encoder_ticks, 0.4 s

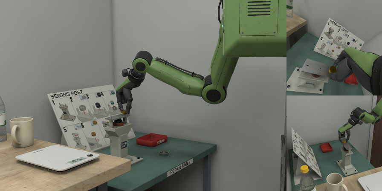R joints 10 25 109 -91 44, 502 -346 995, 0 0 -100, 74 -67 0, 11, tips 15 28 124, 15 64 125, 7 44 69, -10 40 60. Torso joints 840. Base. Camera 161 1093 1265, 18 -97 -14, -98 -18 -2
2157,2335,3290,1010,2549,11,15,28,124,15,64,125,7,44,69,-10,40,60,840,0,0,2048

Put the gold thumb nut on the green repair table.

2160,2335,3294,1002,2553,0,16,43,120,17,52,121,7,44,64,-10,41,57,840,0,0,2048
